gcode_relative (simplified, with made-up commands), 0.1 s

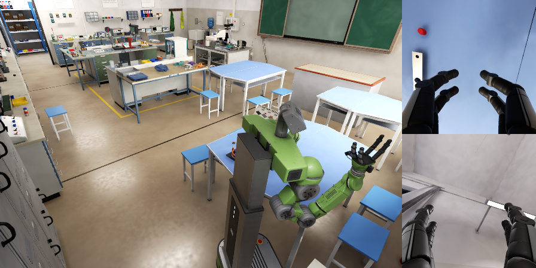R 325 -239 693, -9 -8 99, -99 -8 -9, 126, tips 18 -74 147, 18 74 147, -18 74 147, -18 -74 147. L 413 394 89, -1 0 -100, -45 89 1, 39, tips 18 28 147, 18 -27 147, -18 -28 147, -18 28 147. Base. Camera -581 -892 1233, 18 84 -51, 98 -20 0

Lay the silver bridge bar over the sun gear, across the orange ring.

T2 G91 G1 X15.0 Y-16.8 Z-4.3 A0.1 B0.0 C-1.7 S39.0
